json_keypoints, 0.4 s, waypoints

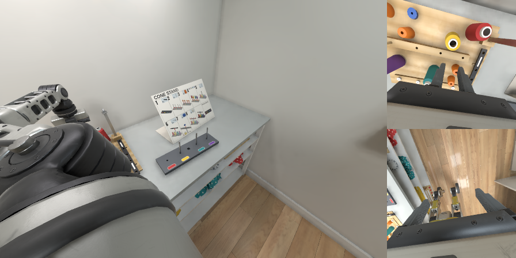R 375 -152 391, 0 0 -100, 0 -100 0, 110. L 3 746 156, 0 0 -100, 100 -2 0, 30. Base. Head 49 38. Camera 97 66 554, 51 60 -62, 76 -65 0
{"right": {"points": [374.9, -152.1, 511.3, 374.7, -86.9, 391.4, 374.7, -216.9, 391.2]}, "left": {"points": [2.3, 746.3, 275.7, 27.4, 745.6, 155.7, -22.4, 746.6, 155.7]}, "base": [0.0, 0.0, 0.000], "head": [0.863, 0.663]}

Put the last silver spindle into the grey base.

{"right": {"points": [373.9, -152.0, 511.6, 373.9, -86.9, 391.7, 373.8, -216.9, 391.5]}, "left": {"points": [1.6, 746.1, 275.6, 26.7, 745.5, 155.7, -23.0, 746.5, 155.6]}, "base": [-63.3, 0.0, 0.000]}
